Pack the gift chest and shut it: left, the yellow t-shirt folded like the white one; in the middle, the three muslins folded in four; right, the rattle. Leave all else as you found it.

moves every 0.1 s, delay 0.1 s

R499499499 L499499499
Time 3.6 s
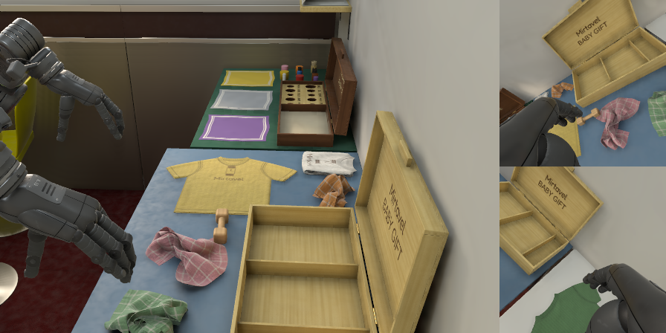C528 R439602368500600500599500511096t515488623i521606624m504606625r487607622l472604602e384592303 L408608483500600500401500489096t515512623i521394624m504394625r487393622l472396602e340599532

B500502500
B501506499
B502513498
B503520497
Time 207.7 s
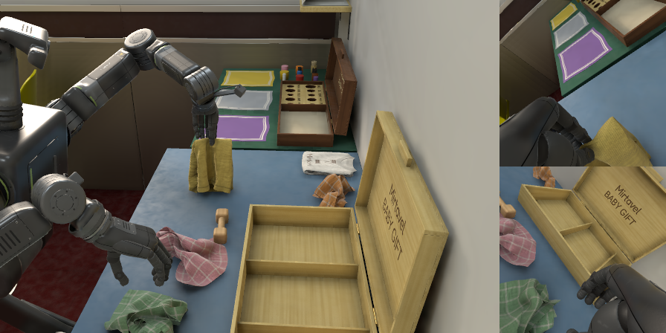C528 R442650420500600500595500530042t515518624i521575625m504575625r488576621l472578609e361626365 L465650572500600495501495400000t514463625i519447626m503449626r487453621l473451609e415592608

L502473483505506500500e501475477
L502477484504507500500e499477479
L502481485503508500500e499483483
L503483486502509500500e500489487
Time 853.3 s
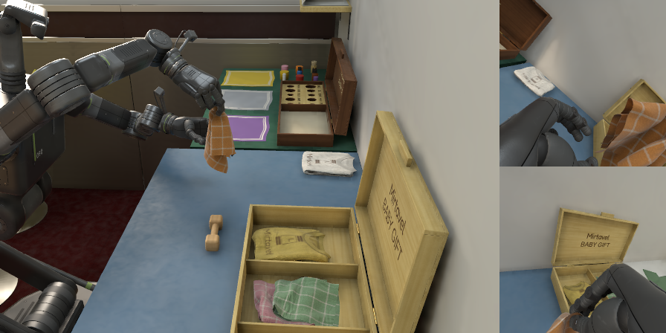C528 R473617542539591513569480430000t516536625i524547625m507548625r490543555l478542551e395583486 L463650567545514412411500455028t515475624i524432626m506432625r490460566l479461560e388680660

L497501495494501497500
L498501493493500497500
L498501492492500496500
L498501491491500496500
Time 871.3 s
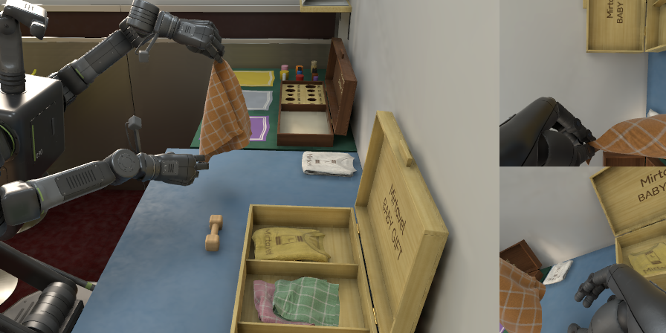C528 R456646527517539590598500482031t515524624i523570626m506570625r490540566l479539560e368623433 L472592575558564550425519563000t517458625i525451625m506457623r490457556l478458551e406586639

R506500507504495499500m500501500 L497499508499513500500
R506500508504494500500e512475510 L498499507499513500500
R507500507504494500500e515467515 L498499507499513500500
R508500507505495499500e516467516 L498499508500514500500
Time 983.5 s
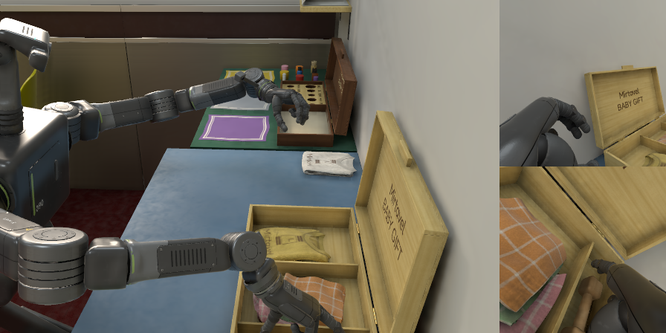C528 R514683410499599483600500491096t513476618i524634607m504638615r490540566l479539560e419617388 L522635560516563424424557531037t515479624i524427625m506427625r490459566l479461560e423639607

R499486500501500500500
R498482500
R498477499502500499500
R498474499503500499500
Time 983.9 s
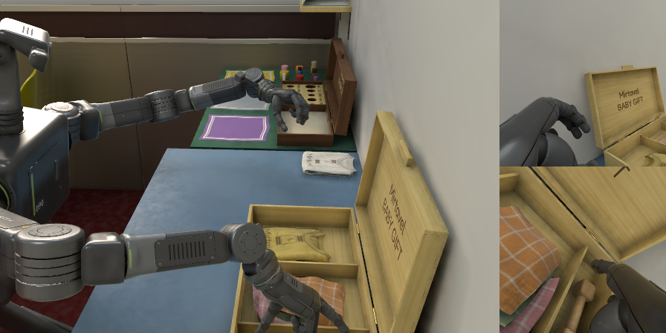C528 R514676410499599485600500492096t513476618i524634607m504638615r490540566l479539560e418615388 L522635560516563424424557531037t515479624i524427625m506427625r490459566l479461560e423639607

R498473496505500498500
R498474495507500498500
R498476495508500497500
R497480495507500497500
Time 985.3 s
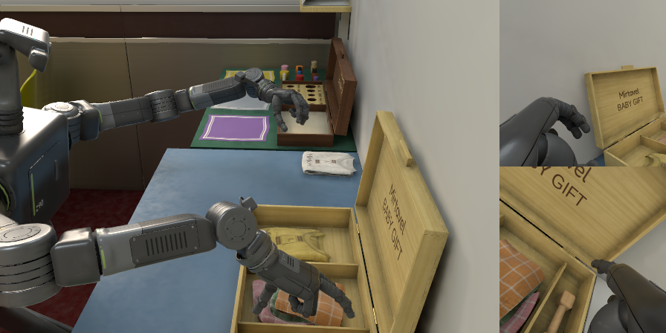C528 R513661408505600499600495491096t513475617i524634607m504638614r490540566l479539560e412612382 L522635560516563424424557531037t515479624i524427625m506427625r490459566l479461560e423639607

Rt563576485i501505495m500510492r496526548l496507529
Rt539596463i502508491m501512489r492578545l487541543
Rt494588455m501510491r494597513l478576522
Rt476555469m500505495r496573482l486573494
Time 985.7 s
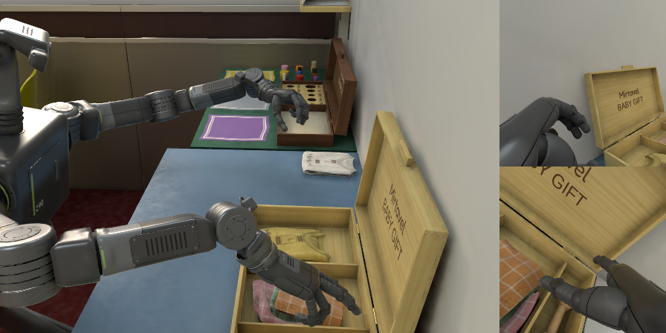C528 R513661408505600499600495491053t579579587i527642598m504652603r483613619l464580605e412612382 L522635560516563424424557531037t515479624i524427625m506427625r490459566l479461560e423639607

Rt484521489i500501499r500522488l494535487
Rt494502501i497493508m500494506r500502498l499510492
Rt496486510i491464526m499458523r501480511l500495504
Rt487473513i490432530m500411510r504431510l507461514
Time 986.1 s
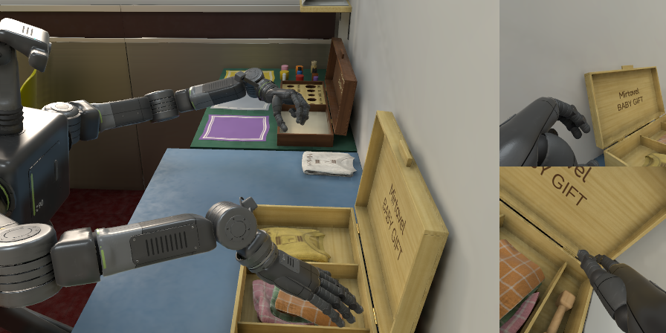C528 R513661408505600499600495491029t560599578i525638603m504648607r483636606l459618590e412612382 L522635560516563424424557531037t515479624i524427625m506427625r490459566l479461560e423639607

Rt476461507i495419515m502406470r507409475l516428495
Rt469459495i499445502m503441453r506433450l516434466
Rt478473492i501476497r503475456l504465461
Rt488486494i500495499l504492477
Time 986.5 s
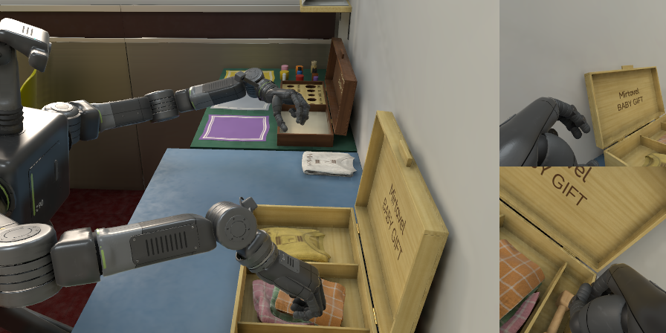C528 R513661408505600499600495491000t531555585i517554626m506545583r490541577l473540576e412612382 L522635560516563424424557531037t515479624i524427625m506427625r490459566l479461560e423639607

Rt495496498m500499494r500500494l504500494
Rt498498499i500498500l502500495
Rt498497499i501495499l501501496 Lt515493501i501489501m500496502r500501501
Ri500497499 Lt539475493i502467497m500475504r500502515l500501506
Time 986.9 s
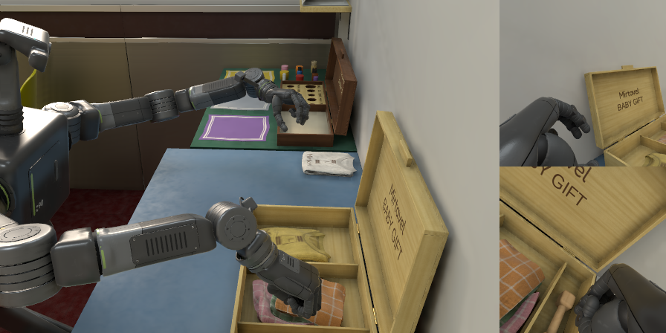C528 R513661408505600499600495491000t522546580i517551625m506544575r490540566l478538560e412612382 L522635560516563424424557531037t519477625i524424626m506426625r490460566l479461560e423639607

Ri500497499 Lt549455478i503445483m499453499r496477547l496492530
Lt534442462i501449476m498439484r493425547l486458543
Lt501440456i500468479m498453479r492397510l479424521
Lt485460470i500485487r496423483l486429494
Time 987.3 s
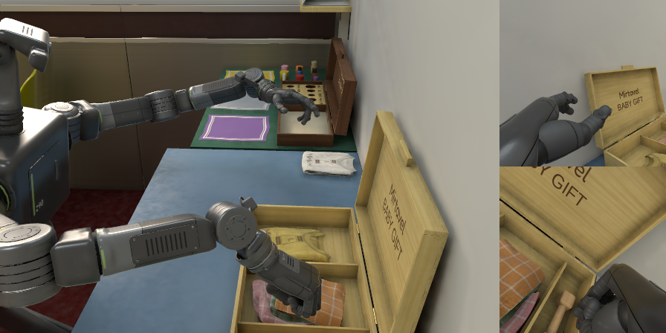C528 R513661408505600499600495491000t521545580i517548625m506543575r490540566l477539560e412612382 L522635560516563424424557531042t572425595i526367607m505368619r484410622l468437602e423639607

Lt488484489i500495495m500490491r500476487l495466487
Lt497500502i497509509m499501501r501499499l500490492
Lt499514510i491539525m499536517r501524514l500504503
Lt490528513i491571527m500586505r504571509l506539514
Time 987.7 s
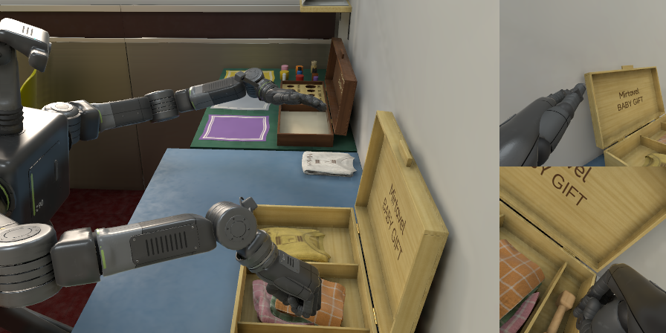C528 R513661408505600499600495491000t521545580i517548625m506543575r490540566l477539560e412612382 L522635560516563424424557531024t559399577i524365606m504355610r483364605l459382590e423639607

Lt478540508i496577512m502592468r507592473l515572496
Lt468545495i500551500m502558453r506564452l517567466
Lt477530493i500521497r503523459l504535458
Lt487517497i500504499
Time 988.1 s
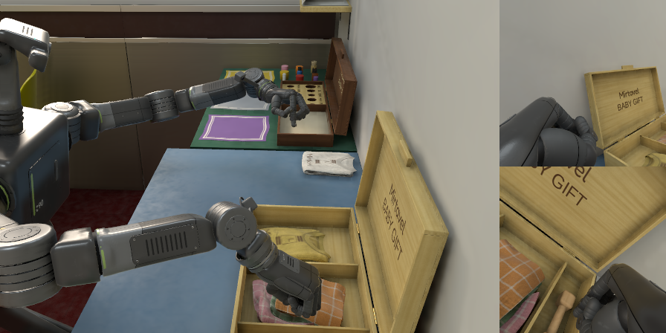C528 R513661408505600499600495491000t521545580i517548625m506543575r490540566l477539560e412612382 L522635560516563424424557531000t530450584i518453624m506456580r490459574l475462569e423639607

Lt494505498i500499500m501501494r500501493l503500494
R499499499 Lt498502499r500500496l502500497
R499498497502501499500 L500498498500499500500t497501497m500500497l501500498
R499496495504502499500 L502498496499499501500i500501500
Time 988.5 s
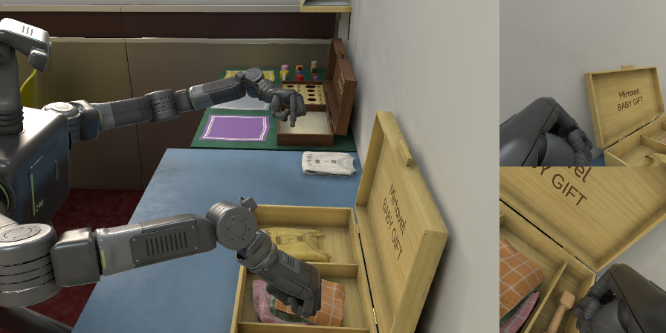C528 R513661408505600500599495491000t521545580i517548625m506543575r490540566l477539560e412612382 L522635560516563424424557531000t523455582i518452624m507457575r490460567l478462561e423639607

R499494492506504499500 L505498493498498502500i500502500
R500493489508505498500 L508497491498497503500i500501500
R501491485510506498500 L510497490497495504500
R501490483512506497500 L511497488497495505500i500499500
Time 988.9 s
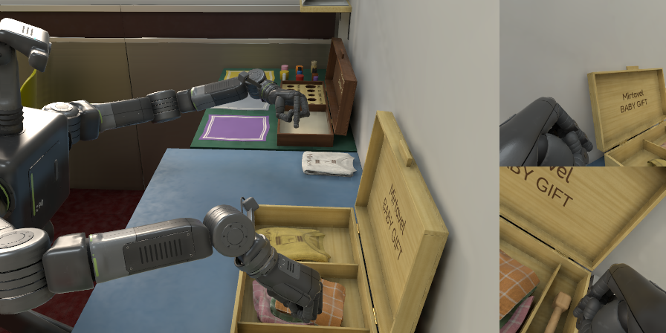C528 R514658404507599511598495483000t521545580i517548625m506543575r490540566l477539560e410613379 L526634557517561423420554526000t521456580i517453624m506457574r490460566l478462560e425639605

R502489483513507497500 L511498487497495505500
R502490484513507496500 L512497488496494504500
R503489485512507496500 L512497488496494504500
R504490485512507496500 L511498488496494504500i499498501
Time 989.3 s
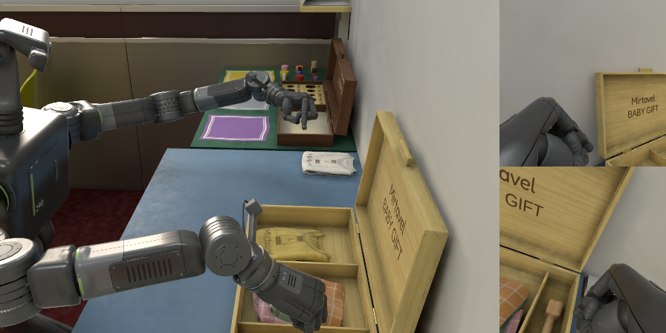C528 R516654398514595528596494473000t521545580i517548625m506543575r490540566l477539560e407616376 L532634551518558421415549516000t521456580i518455624m506457574r490460566l478462560e428638602

R504490486512507496500 L511498489496494504500
R504491487512507495500 L511498489495495503500
R505490489512507495500 L511497489495495503500
R505491489511507495500 L511498488495494503500
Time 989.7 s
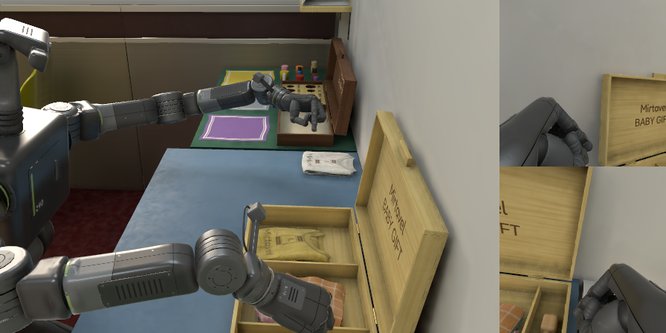C528 R519650393524587542592494462000t521545580i517548625m506543575r490540566l477539560e406618375 L537633547522554419411545507000t521456580i517453624m506457574r490460566l478462560e431638598

R506491491511507495500 L511497489495494503500
R506491492511507495500 L510497489495494502500
R507491494512506495500 L510498489496494502500
R507491495511506494500 L510499489495494502500
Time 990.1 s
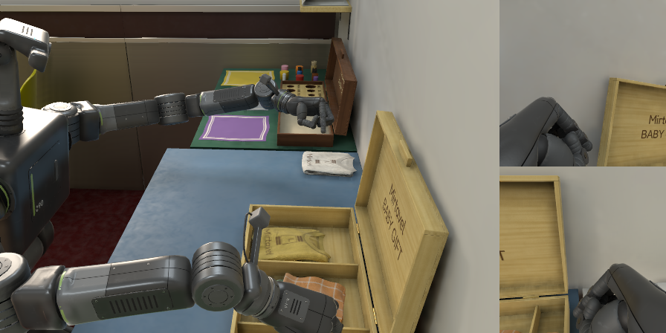C528 R522647390533579552588494453000t521545580i517548625m506543575r490540566l477539560e405619374 L542633542526549417410542497000t521456580i517452624m506457574r490460566l478462560e432637596

R507491497511507493500 L510498490495494502500e505496492
R507492497512507493500 L509499490494494502500e505496493
R508493498513508492500e500504499 L508498492493493501500
R509492498513508491500e500503500 L508499491493492501500
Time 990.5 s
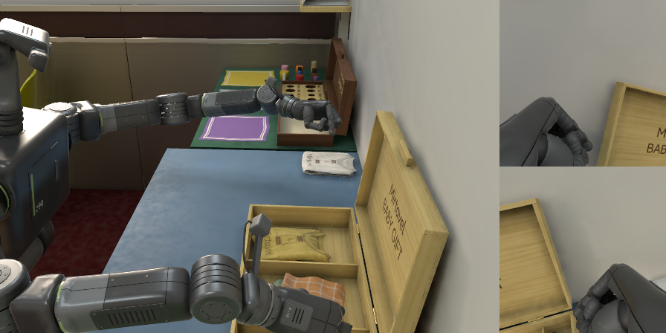C528 R526643388547563562582496442000t521545580i517548625m506543575r490540566l477539560e405622373 L547632538533542416409539484000t521456580i517452624m506457574r490460566l478462560e435636593

R510491498512509490500 L508498491493492502500
R511492498513509489500 L507497491492492501500
R512495498513509489500 L507500492492492501500
R513494499512509490500 L508499492492492502500
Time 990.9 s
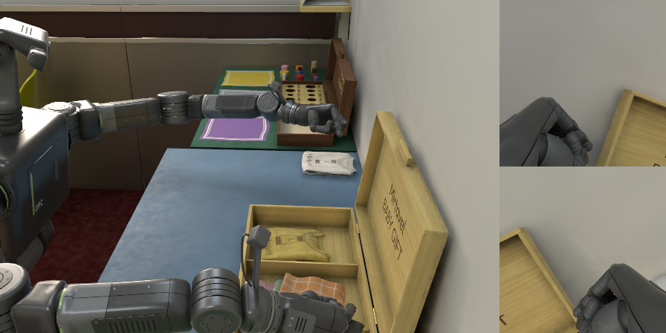C528 R531640387561546565574496433000t521545580i517548625m506543575r490540566l477539560e404623373 L551632534541535416411535471000t521456580i517452624m506457574r490460566l478462560e435634592

R514493499511509490500 L508499491492492502500
R514492499511509490500e512498508 L508498490493492501500
R515492500510508490500e514508509 L508498490493493501500
R516492500509506492500e515519512 L509498491494494501500
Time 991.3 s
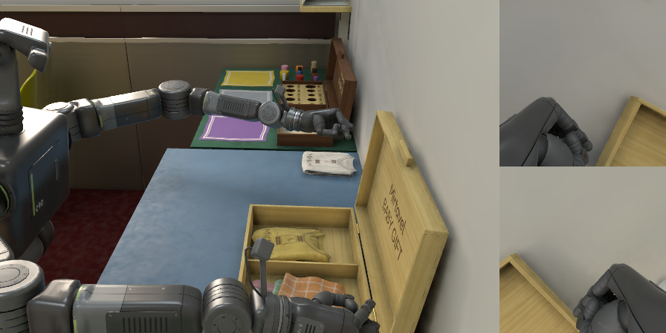C528 R539636386575523561564498423000t521545580i517548625m506543575r490540566l477539560e409625376 L556632530550525417415528456000t521456580i517452624m506457574r490460566l478462560e438624587

R517494499507506494500e517519515 L510499489496495501500
R517496499506505495500e519510517 L511500489497496500500
R515495501e518494519 L510498489498498500500
R512496502502501499500e518483521 L508500491
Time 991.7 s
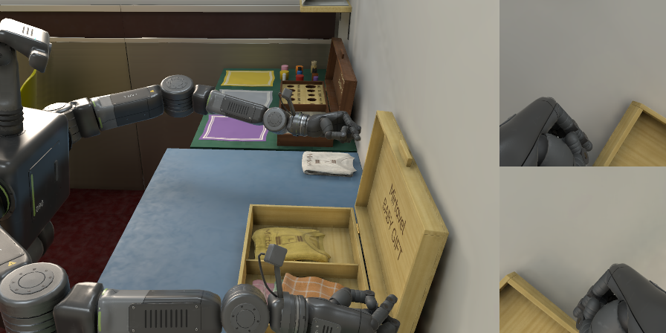C528 R547635386580513559559500419000t521545580i517548625m506543575r490540566l477539560e415628382 L561632525555522419417525451000t521456580i517452624m506457574r490460566l478462560e441622579

R511494502501501499500e518475524 L507498491
R511495502e521477529 L507498490
R514493504500501499500e524486536 L509498485
R514494507e523497536 L510498485
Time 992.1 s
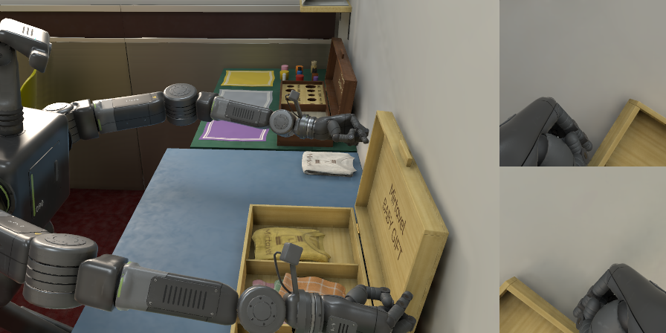C528 R553633387581511558558500419000t521545580i517548625m506543575r490540566l477539560e424619394 L565631520554522419417525451000t521456580i517452624m506457574r490460566l478462560e444627571

R511495507e518506530 L507500489499499500500
R505498506 L503501495
R500498504
hold
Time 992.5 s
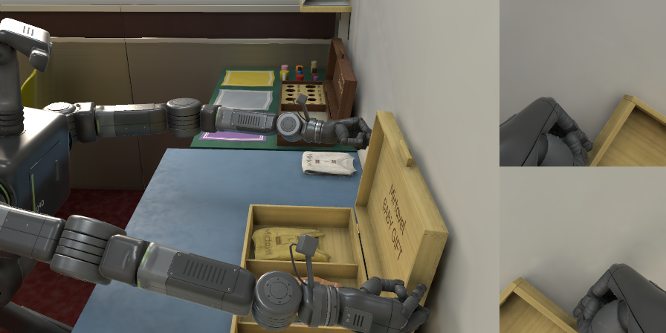C528 R557632389581511558558500419000t521545580i517548625m506543575r490540566l477539560e428620401 L568632517555521419417524450000t521456580i517452624m506457574r490460566l478462560e446631564

hold
hold
R497499501499500500500
hold
R497499504500500500500 L496498497
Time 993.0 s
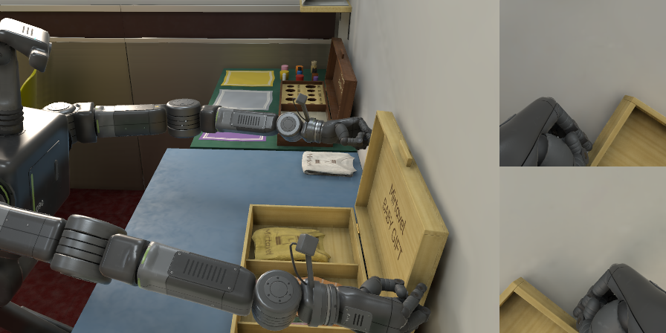C528 R557632389581512558558500419000t521545580i517548625m506543575r490540566l477539560e428620402 L568632517555521419417525450000t521456580i517452624m506457574r490460566l478462560e446631564

R498498507 L496498494
R498498508 L496498493
R497499509 L496498493
R497499508 L496498492
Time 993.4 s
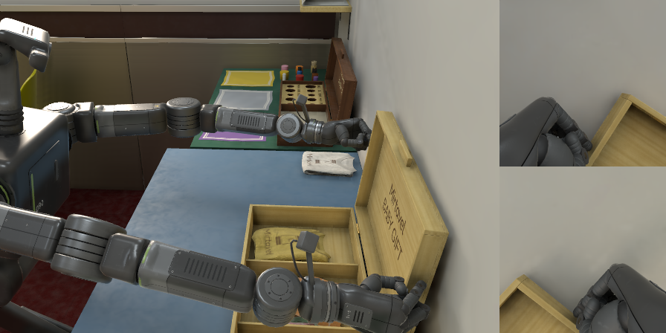C528 R557632391581512558558500419000t521545580i517548625m506543575r490540566l477539560e428620402 L568632516555521419417525450000t521456580i517452624m506457574r490460566l478462560e446630563

R497499508 L496498491
L496498491
hold
R499500506
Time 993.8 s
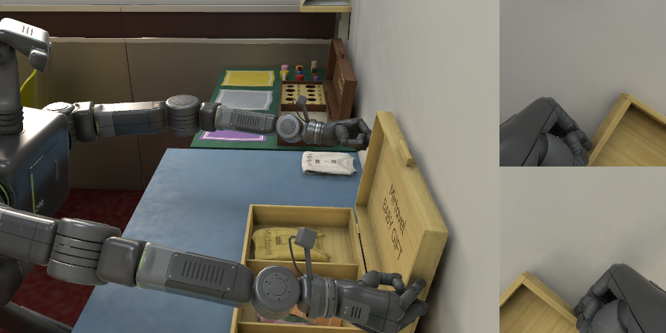C528 R557632392581512557558500418000t521545580i517551626m506543575r490540566l477539560e427620399 L568632515556521420418525449000t521456580i517452625m506457574r490460566l478462560e446629563

hold
Ri501496499
Ri501495499
Ri501494498
hold
Li500502499
hold
R499500505i501494498 Li501503499
Li500503499
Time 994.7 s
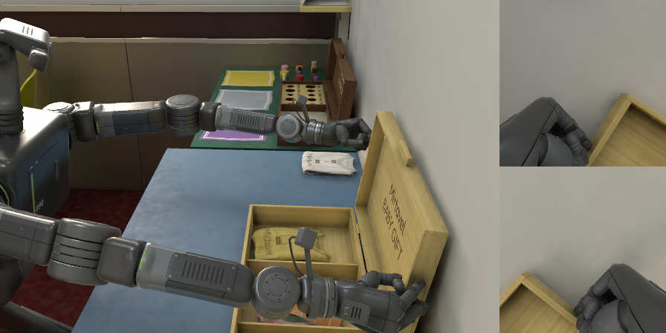C528 R557632392581512557557500418000t521545580i517550625m506543575r490540566l477539560e427620400 L568632515556521420418525449000t521456580i517451625m506457574r490460566l478462560e446629563

Ri501493498
Li501503499
R498499506i501493497 L495498491
R497499507 L494498492i501504499
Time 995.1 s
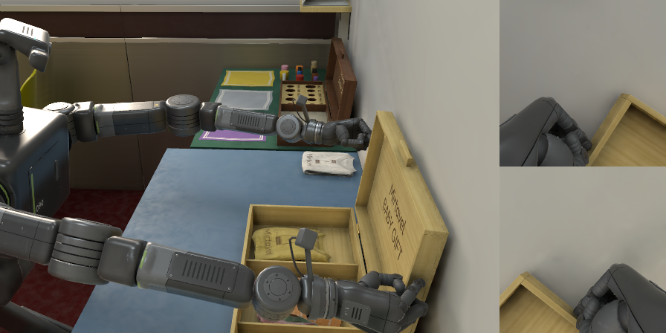C528 R557632391581512557557500418000t521544580i517549625m506543575r490540566l477539560e427620400 L568632515556521420418525449000t521456580i517451625m506457574r490460566l478462560e446629563

R496499507 L493498492
R494499507i501494498 L491497492
R492498508i501494498 L489496493i500504498
R490498508 L487496493i500505498
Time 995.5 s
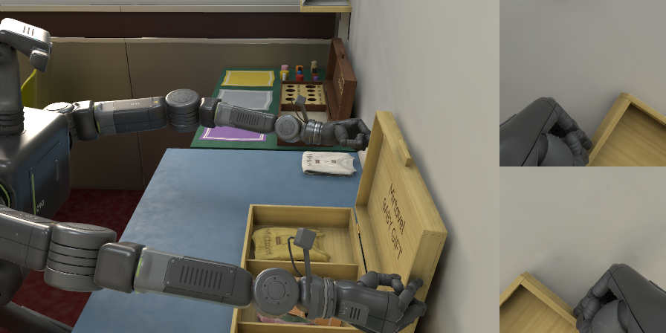C528 R556631392581512557557500418000t521544580i517549625m506543575r490540566l477539560e425621395 L567631515556521420418525449000t521456580i517450625m506457574r490460566l478462560e445624566

R488498508500498500500 L486497493
R488498508 L486497494501502500500i501504499
R488498508500498499500 L486498494i501505498
R488499508500497499500i501492497 L487498494500502500500i501506498
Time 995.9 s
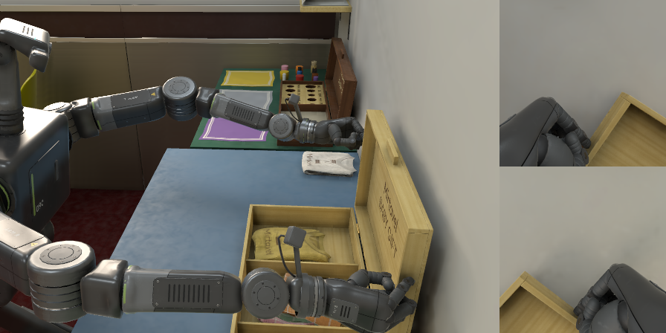C528 R552631392581512558558501419000t521544580i517549625m506543575r490540566l477539560e421625389 L563631515556521420417525450000t521456580i517448626m506457574r490460566l478462560e444619569

R488499508 L487498494500503500500i502510496
R489499508499497500500 L487499494
R490499508500497500500i502491497 L488499493
R492499508 L490500492i501509496
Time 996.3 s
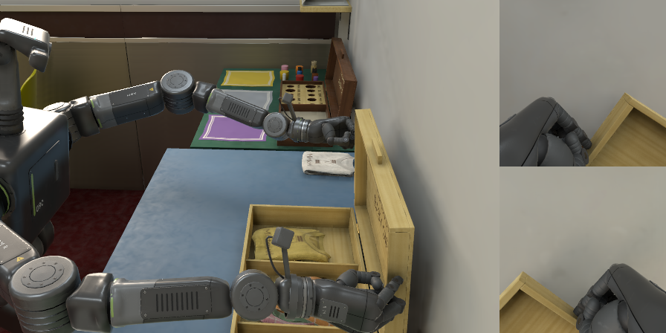C528 R548631392579512560560500420000t521544580i517549625m506543575r490540566l477539560e417629384 L559631516555521419417525450000t521456580i517450625m506457574r490460566l478462560e442616574

R494500508500498500500i502491497 L492500492i502510496
L493500492500503501500i502511496
R497499508 Li502512495
R498499508500498499500i500492497 Li501509496
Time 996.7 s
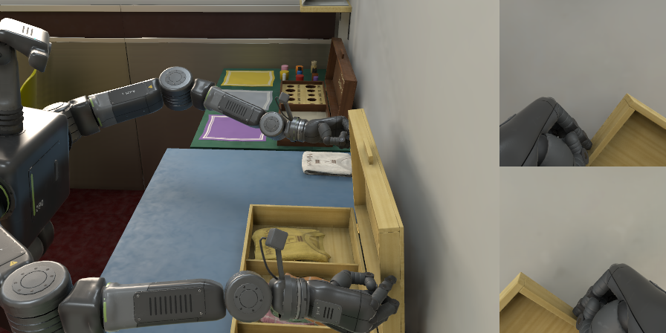C528 R546631392579512560561500421000t521544580i518548625m506543575r490540566l477539560e414630381 L557630516554521418416525451000t521456580i517451625m506457574r490460566l478462560e441614576

Li502510496
hold
Li502510496
L496500491i502512495
R499499508 L495500491i502512494
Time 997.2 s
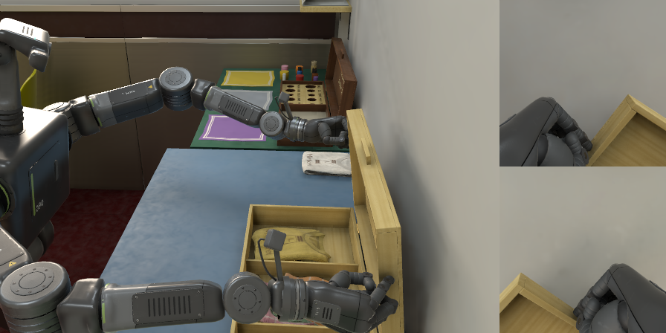C528 R545631392578512561561500421000t521544580i517547624m506543575r490540566l477539560e414630381 L557631517554521418416525451000t521456580i518453624m506457574r490460566l478462560e441614576

R497499509500498500500 L493500491i502512494
R494499508500497500500 L491500492501503500500i502513494
R492500508500497500500i501495498 L489501492
R490500508500496500500 L487502493500503500500i503513494
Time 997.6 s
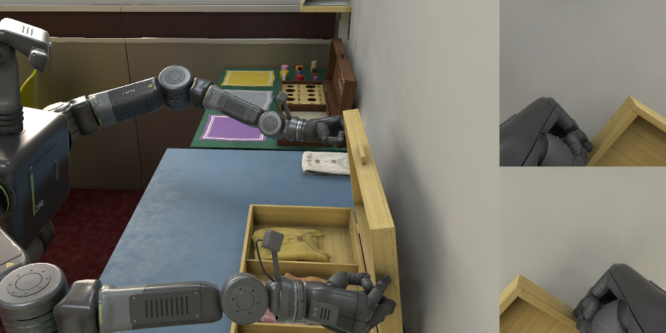C528 R544631392577512562563500422000t521544580i517546624m506543575r490540566l477539560e412629379 L555631517553521418416525452000t521456580i518455623m506457574r490460566l478462560e440614578

R489501508500496500500 L485502493500503500500i502511494
R488501508500495500500 L484503493501504501500i502510495
R487501509500495500500 L483503493501504501500
R487502508500495500500 L483504493501504500500
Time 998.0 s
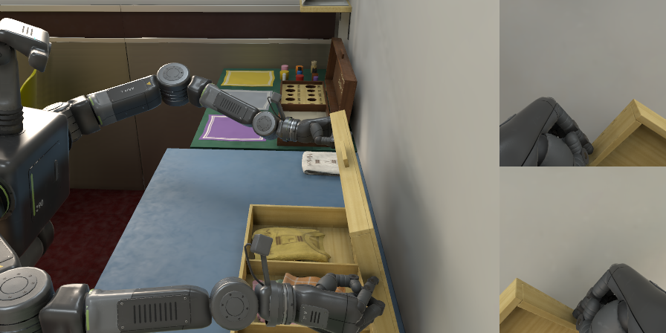C528 R539632392574512566566500425000t521544580i518545623m506543575r490540566l477539560e408627375 L550631518551521417415525454000t521456580i518458622m506457574r490460566l478462560e438612583

R487502508501495499500 L483504493500504500500
R487503508500495499500 L483505493500505500500
R487503508500495500500i500497499 L484505493
R487503508500495500500 L484505493501504500500i501507496
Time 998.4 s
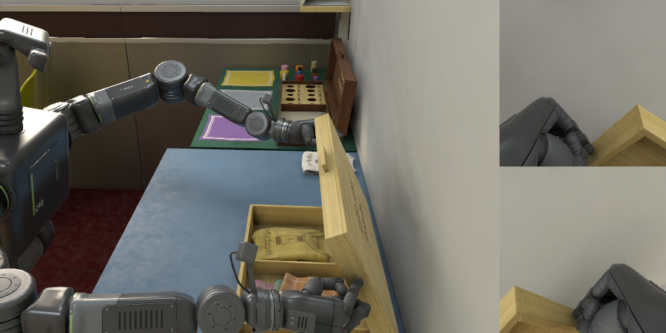C528 R533634393571512570570500429000t521544580i518544623m506543575r490540566l477539560e403625372 L545633518548520415413525457000t521456580i518459622m506457574r490460566l478462560e436613588

R487504508500495500500 L484505493501504501500i501506497
R487505507500495500500i500498499 L484505493
R488504507500495500500i500499499 L484504493500503500500i500503498
R488505507 L484505493500503499500i500505498
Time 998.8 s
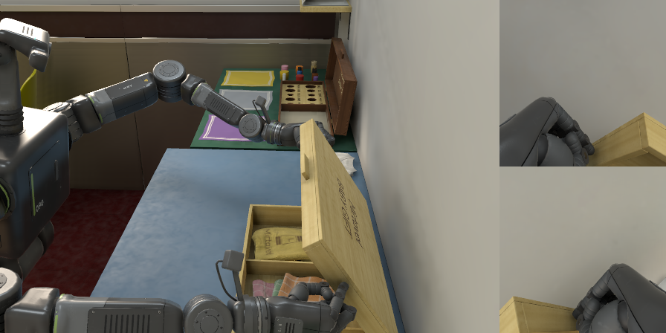C528 R528636393567512573574500433000t521544580i518545623m506543575r490540566l477539560e400621370 L539636519546521414412524459000t521456580i519460622m506457574r490460566l478462560e433614593

R488506507500497500500 L484505493500503499500i499502499
R488507506501497500500i499502501 L485506493500503500500
R488507506i499500500 L486507494i501505497
R488508506500498500500i499500500 L487508495i500504498
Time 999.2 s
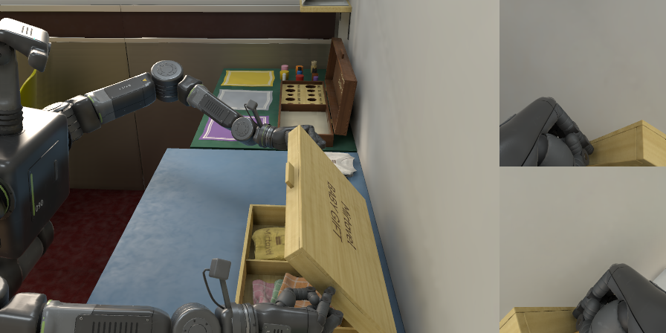C528 R523639394564512576576500435000t521544580i517547624m506543575r490540566l477539560e396624367 L534639519544521412411525461000t520457581i518458622m506457574r490460566l478462560e431615596

R488508506 L487508495
R489508506i499500500 L487508494501502500500i500502498
R490509506 L487509494i499499500
R490509506 L487509494i498497501
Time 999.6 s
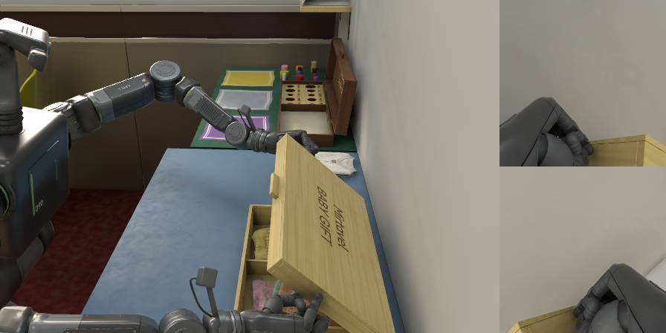C528 R518643394564512576577500436000t521544580i517547624m506543575r490540566l477539560e391629365 L529642520543521412411525462000t521456580i518458622m506457574r490460566l478462560e430617599

R490510506 L488509494
R490510506 L489510494i499499500
R491511506 L489510494i499500500
R491511506 L489510494
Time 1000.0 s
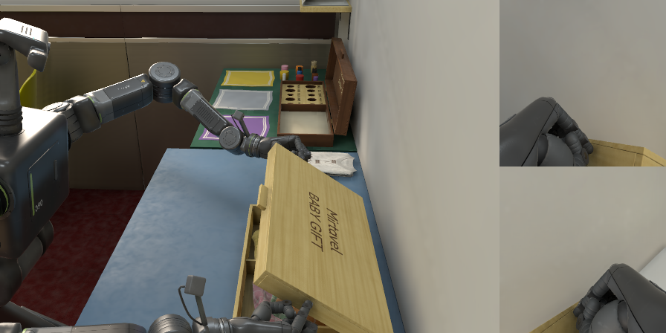C528 R514646395564512576577500436000t521544580i517548625m506543575r490540566l477539560e388634363 L525646520543521412411525462000t521456580i518457622m506457574r490460566l478462560e429618600

R492511505 L490510494i499501500
R492511505 L490510494i499501499
R492511505i500498499 L491510494
R492512505 L491511494
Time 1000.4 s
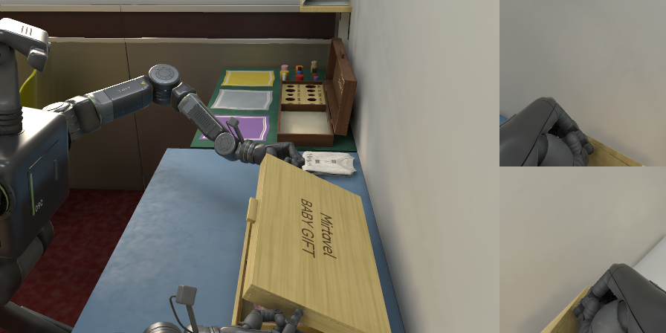C528 R511651395564512576577500436000t521544580i517549625m506543575r490540566l477539560e384641363 L522651520543521412411525462000t521456580i518458622m506457574r490460566l478462560e428620602

R493512506 L491511494
R494512506i499499499 L491510494
R494512505i499500500 L492510494
R494512505i499501500 L493510494
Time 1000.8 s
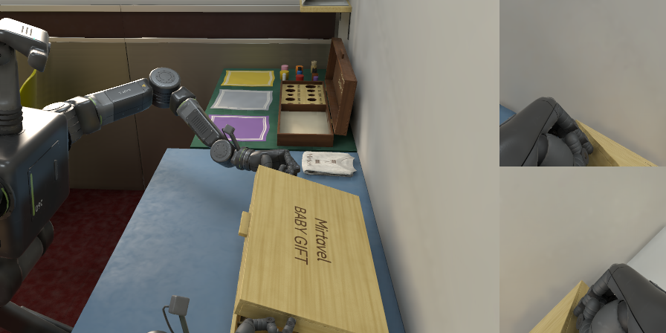C528 R508656395564512576576500436000t521544580i517549625m506543575r490540566l477539560e381646363 L519657520543522412411525462000t521456580i518457622m506457574r490460566l478462560e427623603

R495512505i499501500 L494509493i500502499
R496510505i499500500 L494507493
R497508505i501494498 L495505493i500503499
R498506504 L496502493
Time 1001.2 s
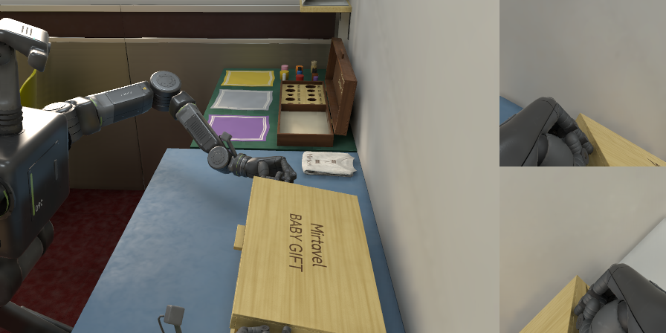C528 R506661396564512576577500436000t521544580i517551625m506543575r490540566l477539560e379651363 L517662521543522412411525462000t521456580i518457622m506457574r490460566l478462560e427626604

R499504504i501493498 L497500493i500504498
R499502505i501493498 Li501506497
hold
hold
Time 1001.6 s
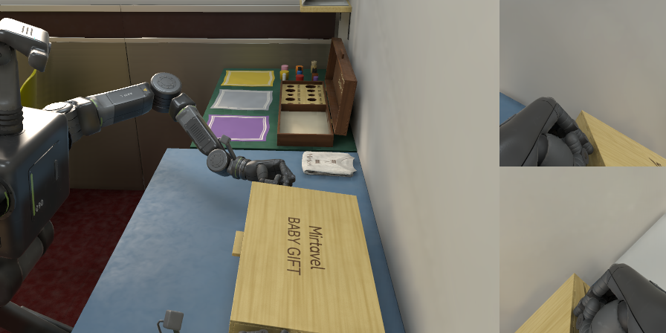C528 R505663396564512576577500436000t521544580i517549625m506543575r490540566l477539560e379652363 L516663521543522412411524462000t521456580i518458622m506457574r490460566l478462560e427627604

Ri501494498 Li501506497
L497497493
R499499505 L497498493
R498501505 L496499492i501508496
R498502504 L495500492
